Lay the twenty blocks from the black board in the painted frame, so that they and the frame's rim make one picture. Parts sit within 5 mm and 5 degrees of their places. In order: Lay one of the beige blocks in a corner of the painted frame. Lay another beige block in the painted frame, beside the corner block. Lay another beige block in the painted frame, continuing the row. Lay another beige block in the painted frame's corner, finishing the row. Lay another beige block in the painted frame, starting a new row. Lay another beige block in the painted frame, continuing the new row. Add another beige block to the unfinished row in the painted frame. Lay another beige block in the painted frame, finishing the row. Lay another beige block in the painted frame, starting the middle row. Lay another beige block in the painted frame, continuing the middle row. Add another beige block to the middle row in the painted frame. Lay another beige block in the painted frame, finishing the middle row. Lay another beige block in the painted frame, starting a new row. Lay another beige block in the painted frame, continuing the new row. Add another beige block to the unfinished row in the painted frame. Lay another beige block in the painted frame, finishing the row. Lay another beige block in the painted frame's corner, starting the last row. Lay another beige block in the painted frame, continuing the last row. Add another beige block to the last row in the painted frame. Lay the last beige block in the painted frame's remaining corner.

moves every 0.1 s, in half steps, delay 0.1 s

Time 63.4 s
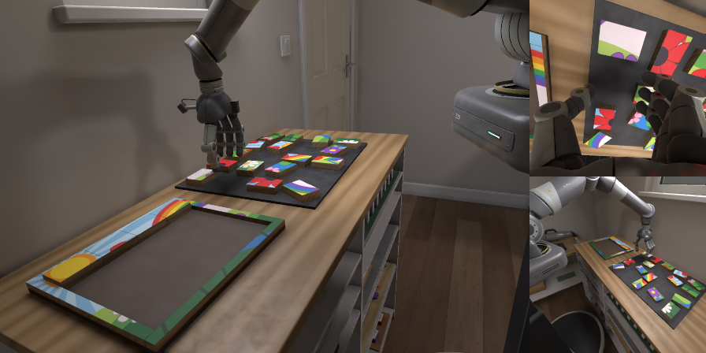C522 R464575488502600507530493595074t500450676i530547678m500547678r470547678e519464414

R550500581500568500500
R550500583498568500500
R550500583498570502500
R550500583500570502500
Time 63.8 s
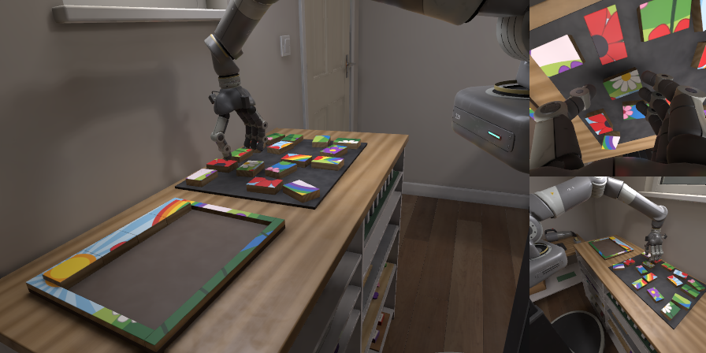C522 R477575509505600503579494560074t500450676i530547678m500547678r470547678e519471425

R550500581500570502500
R550500581500570500500
R552502583500568502500
R552502583502568502500
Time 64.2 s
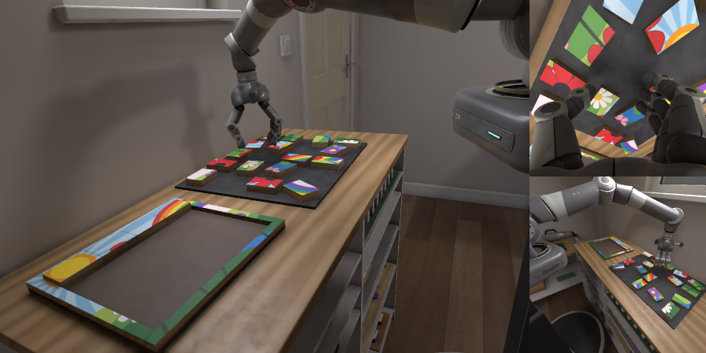C522 R488576527506600500599494510074t500450676i530547678m500547678r470547678e521478438

R552504583502570502500
R550508581502568502500
R548512579502566502500
R539516565500554502500
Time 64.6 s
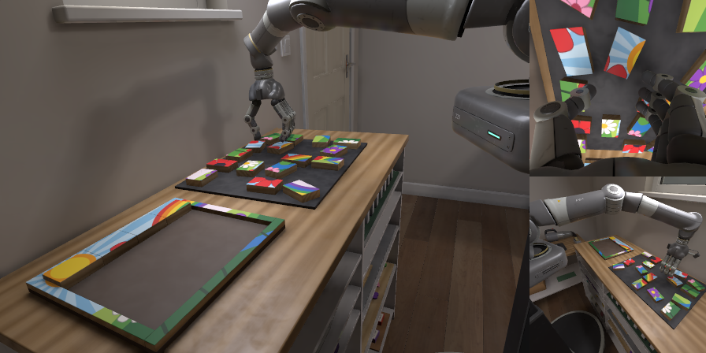C522 R500577545504600498591496458074t500450676i530547678m500547678r470547678e527486453

R531518547500540502500
R517516526502524500500
R506512510502510500500
R500508502
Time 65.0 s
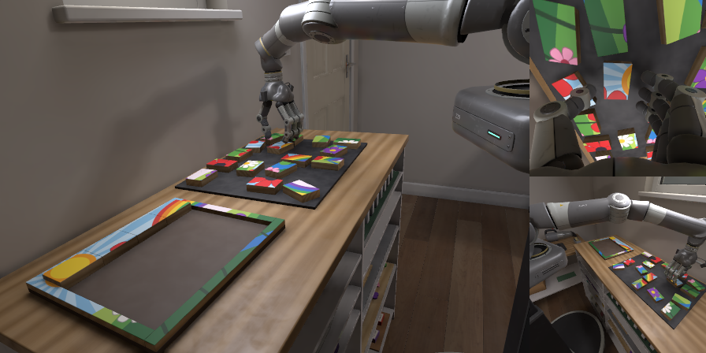C522 R505581554503600497576496435074t500450676i530547678m500547678r470547678e534494464

hold
hold
hold
R500506498t500504500i500496500m500496500r500496500
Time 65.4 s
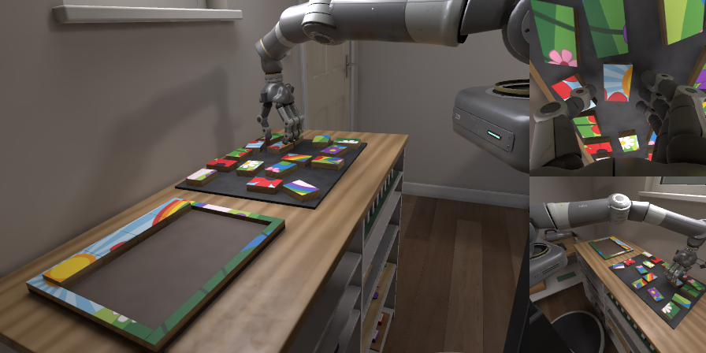C522 R505581554503600497576496435074t500450676i530547678m500547678r470547678e534495464

R500514498t500505500i500495500m500495500r500495500
R500526498500498500500t500505500i500495500m500495500r500495500e496518496
R500534500t500505500i500495500m500495500r500495500
R500530500t500505500i500495500m500495500r500495500
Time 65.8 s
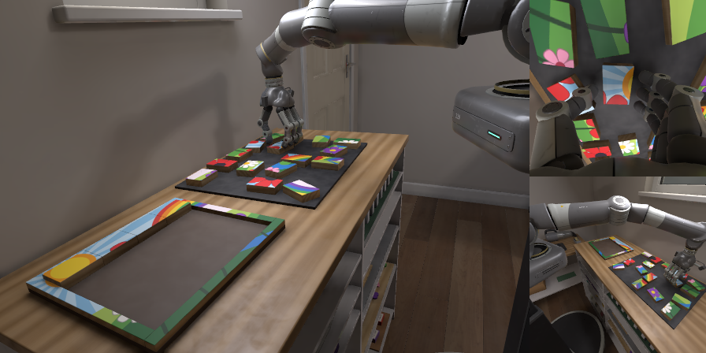C522 R505586554503600497577496436065t500454676i530543679m500543678r470543678e534496464

R502518500t500505500i500494500m500495500r500495500
R502508498t500505500i500494500m500494500r500495500
Rt500505500i500494500m500494500r500495500
Rt500505500i500494500m500494500r500495500
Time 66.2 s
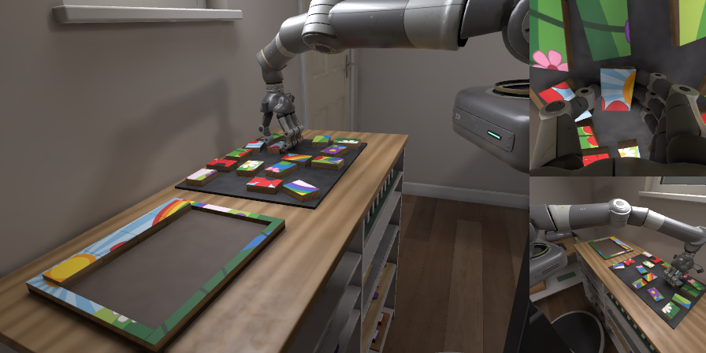C522 R506589554503600497577496436055t500459676i530537679m500538678r470538678e534499464

Rt500501500i500499500m500494500r500495500
Rt500505499i500497499m500497499r500498499
Rt500515496i500493498m500494498r500494498
Rt500524493i500488497m500489497r500490497
R500494500t500526492i500487497m500488497r500488497
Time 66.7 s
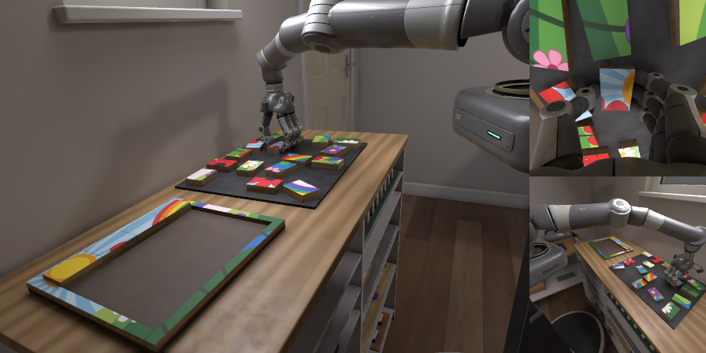C522 R505589554503600497577496436049t500461676i530534678m500534678r470534678e534499464

R500482500i500486497m500487497
R500462498
R498446494502496500500
R489444474500486500500
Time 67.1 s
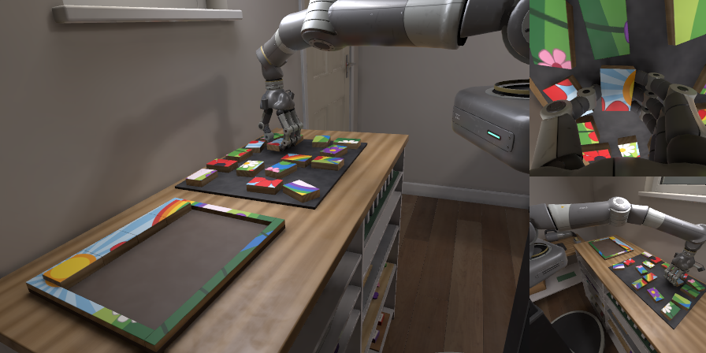C522 R505585554503600497577496436048t500462675i530533678m500534678r470534678e533497463

R477456448500474500500
R462474415500456500500
R448490389500440498500
R440496373500432498500e456448391
